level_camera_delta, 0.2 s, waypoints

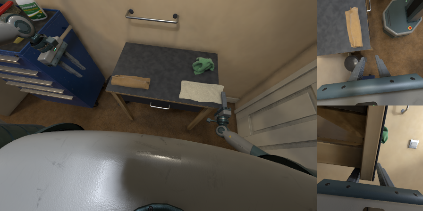R 439 716 401, 17 0 99, 0 -100 0, 48. L -432 511 439, 26 97 4, -15 8 -99, 39. Base. Camera 1472, 0 91 41, 100 0 0

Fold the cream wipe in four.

R500499500500500500495 L500500500500500500501
